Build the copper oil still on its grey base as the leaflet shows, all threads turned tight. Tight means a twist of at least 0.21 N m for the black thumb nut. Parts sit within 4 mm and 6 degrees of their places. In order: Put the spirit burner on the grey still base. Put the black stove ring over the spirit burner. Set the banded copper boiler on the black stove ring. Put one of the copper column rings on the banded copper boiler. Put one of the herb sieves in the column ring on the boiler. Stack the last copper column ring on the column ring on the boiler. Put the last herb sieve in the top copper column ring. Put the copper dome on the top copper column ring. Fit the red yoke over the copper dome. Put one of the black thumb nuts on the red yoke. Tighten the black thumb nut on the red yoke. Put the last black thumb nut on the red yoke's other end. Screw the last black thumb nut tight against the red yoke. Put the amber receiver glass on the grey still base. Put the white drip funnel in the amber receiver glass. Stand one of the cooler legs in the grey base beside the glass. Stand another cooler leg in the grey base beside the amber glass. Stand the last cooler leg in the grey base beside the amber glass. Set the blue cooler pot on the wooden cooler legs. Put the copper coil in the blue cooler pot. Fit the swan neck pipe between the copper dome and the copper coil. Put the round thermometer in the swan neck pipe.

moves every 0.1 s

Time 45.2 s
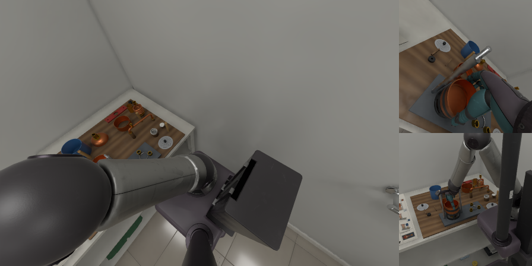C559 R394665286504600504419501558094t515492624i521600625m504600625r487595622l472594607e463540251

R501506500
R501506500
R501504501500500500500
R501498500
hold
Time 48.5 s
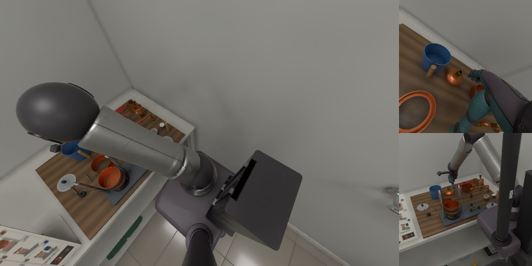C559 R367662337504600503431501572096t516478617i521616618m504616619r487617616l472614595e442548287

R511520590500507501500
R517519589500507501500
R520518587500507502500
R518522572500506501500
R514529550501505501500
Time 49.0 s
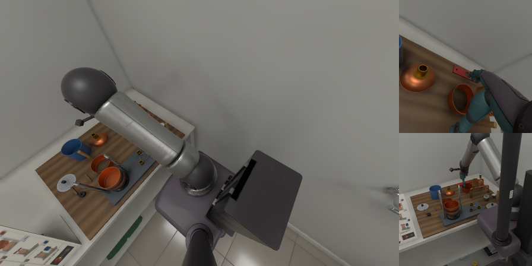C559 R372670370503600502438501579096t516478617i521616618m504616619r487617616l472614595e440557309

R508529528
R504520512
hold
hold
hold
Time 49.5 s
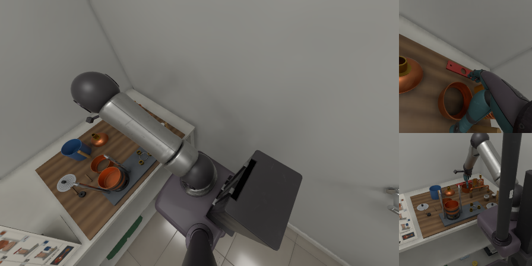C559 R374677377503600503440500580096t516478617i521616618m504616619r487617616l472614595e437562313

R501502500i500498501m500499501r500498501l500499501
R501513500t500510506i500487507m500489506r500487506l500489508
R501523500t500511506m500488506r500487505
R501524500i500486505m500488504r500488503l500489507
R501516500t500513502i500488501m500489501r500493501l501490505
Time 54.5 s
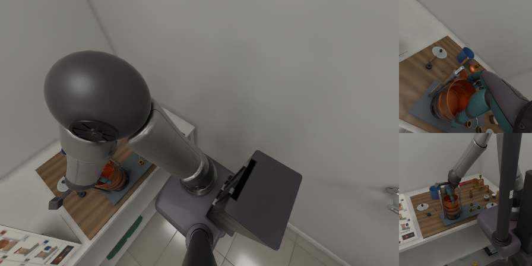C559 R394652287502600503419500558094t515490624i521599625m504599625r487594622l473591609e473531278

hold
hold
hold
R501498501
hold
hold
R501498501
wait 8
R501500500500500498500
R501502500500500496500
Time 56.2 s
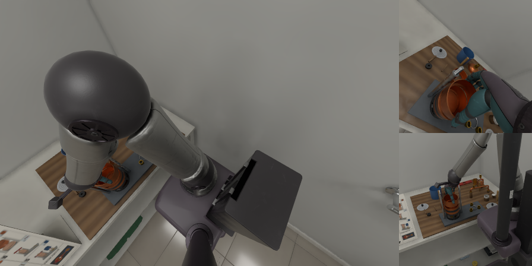C559 R394652287502600503419500558094t515490624i521599625m504599625r487594622l473591609e472531278

R501504500500500496500
R501506500
R501506499
R501506499t502541503m500484500
R501506500
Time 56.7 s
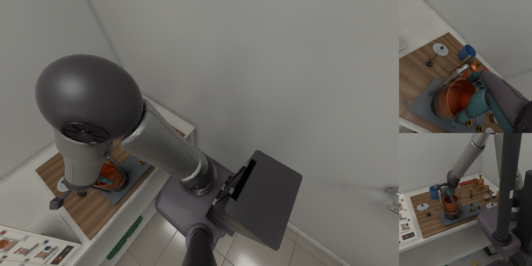C559 R394655287506600503419503558094t515490624i521599625m504599625r487594622l473591609e470532278

R502506500
R502506501
R501504501
R501498500t499541503i500477502
hold
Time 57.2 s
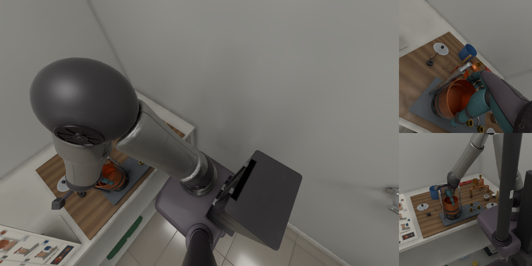C559 R394656287506600503419503558094t516490624i521599625m504599625r487594622l473591609e468533278

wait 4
Rt499539503i499478502m500485500
R502499501t499518504i499490502m500493501r500499500l500501500
Rt500499500i500501500m500501500r500501500
Rt500498499i500502500m500502500r500502500l500502499
Rt500497499i500504500m500504500r500504500l500504499
R501499500t500493496i500512496m500512497r500517497l499513494
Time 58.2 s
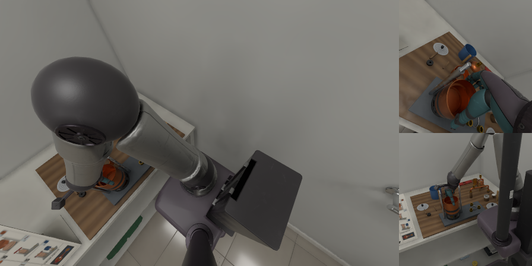C559 R394656287505600503419503558096t515487623i521604625m504603625r487598622l473595607e468533278

Rt500490495r500515497l500513493
Rt500496498r500511497
Ri500503498m500502499
Rt500503501l499504498
hold
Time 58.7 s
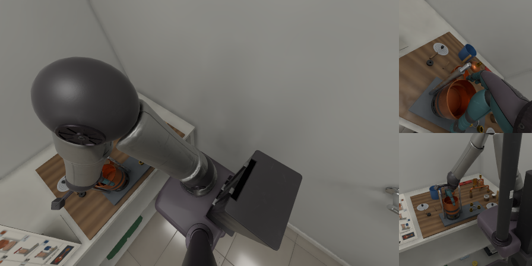C559 R394656287505600503419503558096t515482620i521608623m504612622r487612619l473606601e468533278

R501491500l499504498
R501478500l499503498
R501473500
R502479500l499502498
hold
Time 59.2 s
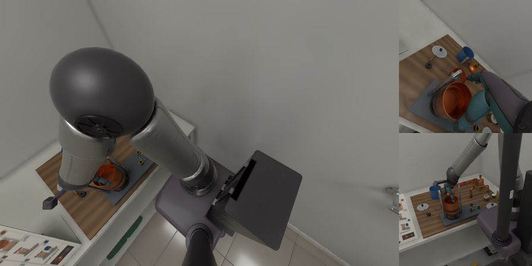C559 R394649287505600503419503558096t515483620i521608623m504612622r487612619l472608600e473531279

hold
hold
Rl500502498
Ri500507497l500503498
Ri500506497
Rt500501501i501502499m501499501r500489502l499502498
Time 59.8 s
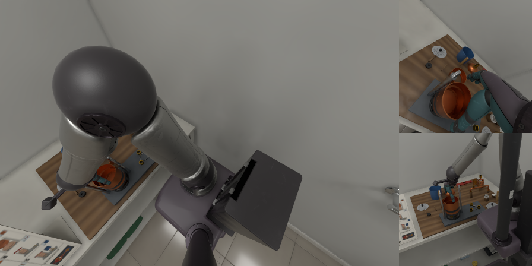C559 R394649287505600503419503558096t515483620i521612622m504612622r487612619l472609599e474531279

Rt500503502i502497502m502497502r500462498l501477508
Rt500506503i502496502m502495503r502436474l505444500
Rt500504502m502495502r503444451l507435470
Ri501498501m501497501r503472457l504459454
Rr501494478l502489467
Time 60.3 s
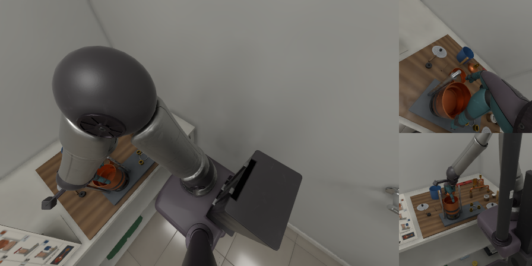C559 R394649287505600503419503558096t515487623i523606624m506607625r490541576l478539575e474531279

Rl501499488
Rt500502500i500499500m500499500r500500495l501500495
R495490500500497500500t500512501i500488501m500488500l500500496
R486474500500492500500t500514501i500486501m500488500
R468470500501487500500t500513501i500487500m500488500r500500499
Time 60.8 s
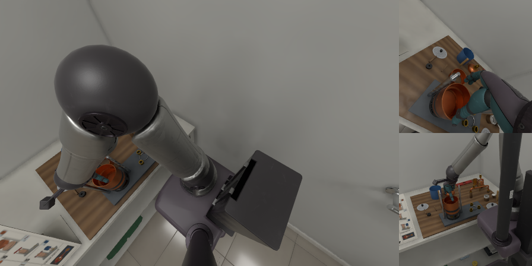C559 R393646286506600503417503556085t515496624i524595625m506597625r490540567l478539560e475530280

R448479500501484500500i500488500m500488500
R432496500501482501500i500488500m500488500
R423510500501481501500t500503498i500488500m500488500
R422521501501480501500t500510500i500488500m500488500
R423528501502480501500t500512500i500495500m500488500
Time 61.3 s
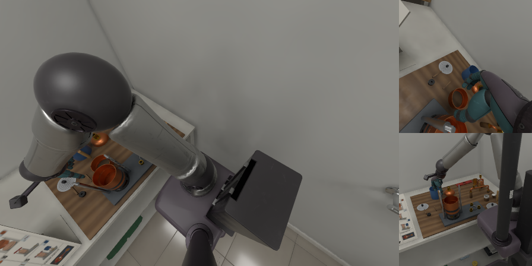C559 R368644286505600506406502535054t515508624i524575625m506578625r490540567l478539560e461536284

R426536501502480501500t500512500i500495500m500495500
R429542500501480502500t500510500i500497500m500496500
R433548500501480502500t500503500i500496500m500497500r500500499
R435551500501480502500t501514497i499490498m500490497r500500497l501501498
R438553500501481502500t500505499i500497499m500497499r500500499l501500500
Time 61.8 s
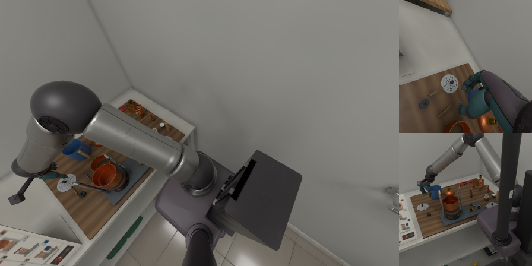C559 R340660286502600509400501509030t516523624i523567625m506568625r490540565l479539559e437554293

R440553500501481502500t501516496i499494498m500494498r500501498l500500499
R452551501501484502500t499496501i501505501m500505501r500500501l500500501
R468548501500488502500m500505502l500500501
R485537501
R495523500500497501500
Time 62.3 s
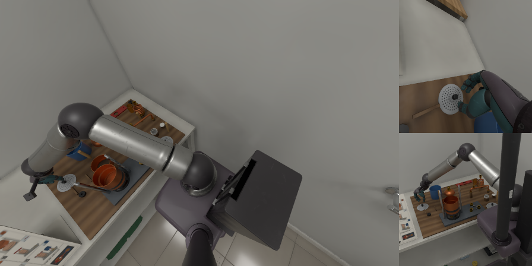C559 R323679286499600510401500489030t515525624i524569625m506570625r490540566l479539560e423578303

hold
hold
hold
hold
R501512500t500504500i500496500m500494499e496511502
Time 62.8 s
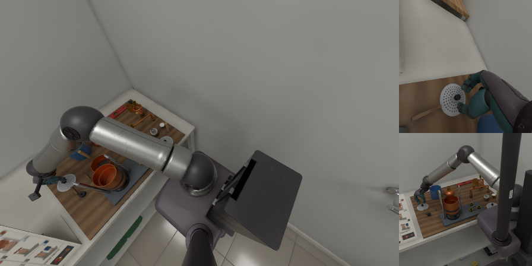C559 R322682286499599510401500488031t515524624i524569625m506570626r490540566l479539560e422580303

R500523500
R500525500t500504500i500496500m500495500
R500517500t500503500i500496500m500496500
Rt500503500i500496500m500496500
R502500500t500503500i500495500m500495500
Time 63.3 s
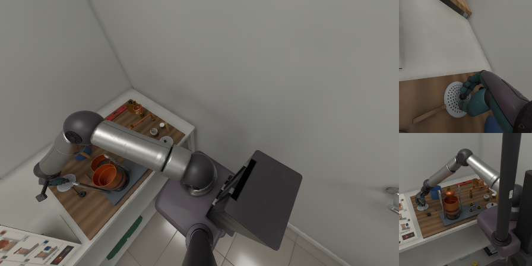C559 R322689286499599510401500488017t515529624i524562625m506561625r490540566l479539560e420585302

Rt500503500i500495500m500496500
Rt500503500i500495500m500495500
Rt500503500i500495500m500495500
R501499500t500498500i499495500m500499500
Rt500503499i499498499m500499499
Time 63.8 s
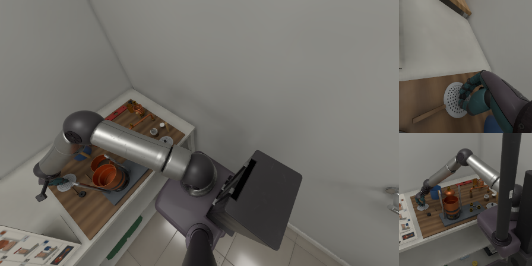C559 R322689286499599510401500488011t515531624i524556626m506557626r490540566l479539560e420584302

Rt501510497i499497498m500496497r500500498l500500498
Rt501512497i499497498r500500497l501500497
Rr500500497
Ri499495498m499495498r500500497l501501497
Rr500500497
